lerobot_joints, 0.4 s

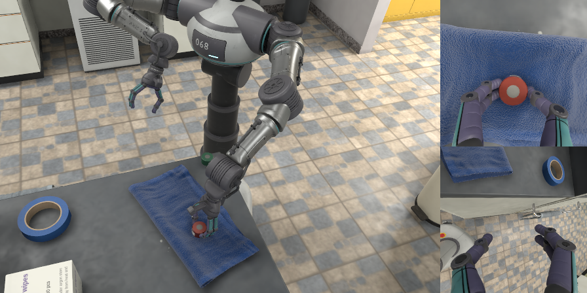R joints 110 26 70 127 -117 -78 142, 336 -57 132, 58 -1 -82, 66 -58 47, 52, tips 0 -32 96, 8 31 97, -8 32 97. L joints 91 30 57 46 -61 -48 78, 503 247 26, 32 -12 -94, -35 -94 1, 28, tips 0 20 96, 8 -19 97, -8 -20 97. Torso joints 390. Camera 912 513 792, -61 -34 -71, -54 84 6
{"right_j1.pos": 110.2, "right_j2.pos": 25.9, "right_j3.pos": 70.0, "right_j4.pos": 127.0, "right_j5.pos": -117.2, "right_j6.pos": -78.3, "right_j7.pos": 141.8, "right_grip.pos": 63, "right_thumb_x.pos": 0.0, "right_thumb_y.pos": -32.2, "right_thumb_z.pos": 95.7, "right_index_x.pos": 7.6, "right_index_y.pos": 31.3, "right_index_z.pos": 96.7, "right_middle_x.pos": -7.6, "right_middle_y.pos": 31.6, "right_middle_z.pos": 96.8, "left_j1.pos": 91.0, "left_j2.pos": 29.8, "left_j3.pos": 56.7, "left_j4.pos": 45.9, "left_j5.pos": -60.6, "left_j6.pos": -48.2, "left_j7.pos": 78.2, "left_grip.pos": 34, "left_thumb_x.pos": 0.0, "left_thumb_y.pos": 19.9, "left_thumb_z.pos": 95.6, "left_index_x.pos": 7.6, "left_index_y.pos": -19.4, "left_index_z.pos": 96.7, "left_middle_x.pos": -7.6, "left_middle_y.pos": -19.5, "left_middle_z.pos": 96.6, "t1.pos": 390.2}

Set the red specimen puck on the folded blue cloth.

{"right_j1.pos": 110.2, "right_j2.pos": 25.9, "right_j3.pos": 70.0, "right_j4.pos": 127.0, "right_j5.pos": -117.2, "right_j6.pos": -78.3, "right_j7.pos": 141.8, "right_grip.pos": 63, "right_thumb_x.pos": 0.0, "right_thumb_y.pos": -32.4, "right_thumb_z.pos": 95.7, "right_index_x.pos": 7.6, "right_index_y.pos": 31.6, "right_index_z.pos": 96.7, "right_middle_x.pos": -7.6, "right_middle_y.pos": 31.9, "right_middle_z.pos": 96.8, "left_j1.pos": 91.0, "left_j2.pos": 29.8, "left_j3.pos": 56.7, "left_j4.pos": 45.9, "left_j5.pos": -60.6, "left_j6.pos": -48.2, "left_j7.pos": 78.2, "left_grip.pos": 38, "left_thumb_x.pos": 0.0, "left_thumb_y.pos": 22.1, "left_thumb_z.pos": 95.2, "left_index_x.pos": 7.6, "left_index_y.pos": -21.1, "left_index_z.pos": 96.7, "left_middle_x.pos": -7.6, "left_middle_y.pos": -21.2, "left_middle_z.pos": 96.6, "t1.pos": 390.2}
